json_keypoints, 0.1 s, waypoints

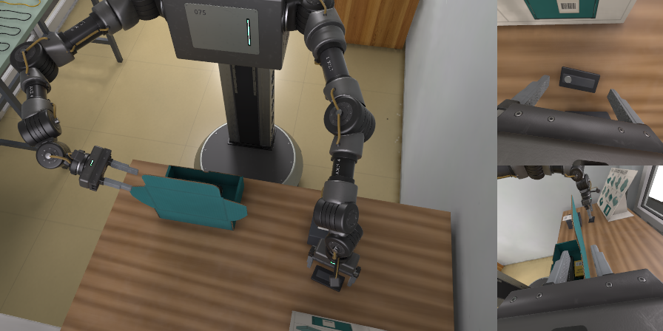R 603 -165 256, 0 94 -34, 100 0 0, 40. L 697 410 61, 12 -3 -99, -26 -96 0, 110. Base. Camera 1086 312 1239, -50 -14 -85, -20 98 -5
{"right": {"points": [602.5, -278.1, 297.2, 572.5, -165.2, 256.3, 632.9, -165.3, 256.3]}, "left": {"points": [682.1, 414.2, 179.8, 679.6, 347.6, 60.7, 713.9, 473.0, 60.8]}, "base": [0.0, 0.0, 0.000]}

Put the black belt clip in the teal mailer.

{"right": {"points": [603.6, -277.6, 298.1, 572.8, -165.5, 256.0, 633.1, -165.0, 256.1]}, "left": {"points": [681.4, 416.1, 140.6, 678.8, 349.6, 21.4, 713.0, 475.0, 21.6]}, "base": [-0.9, 0.0, 0.000]}
